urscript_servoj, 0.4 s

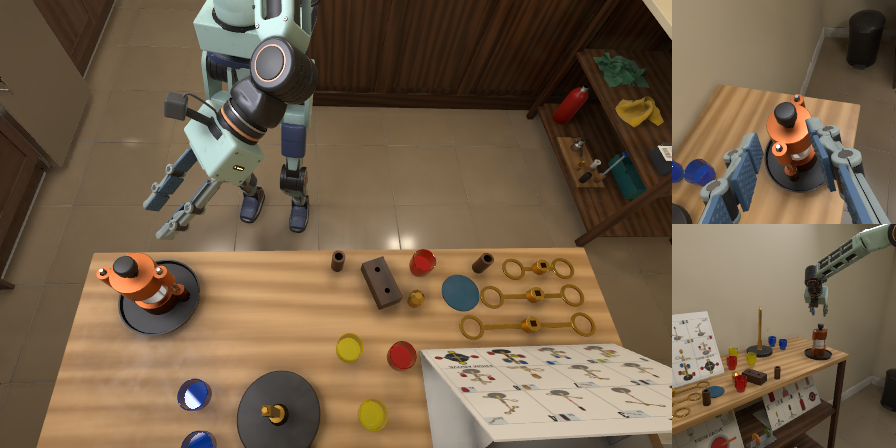R joints -45 38 -27 87 137 -51 100, 664 89 272, 51 -58 -64, -75 -66 1, 46. Torso joints 421. Camera 900 365 774, -48 -3 -88, -18 98 7
servoj([-0.7864, 0.6673, -0.4647, 1.5106, 2.3978, -0.8904, 1.7366])
rq_move(170)
set_torso([0.421])

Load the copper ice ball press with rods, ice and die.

halt
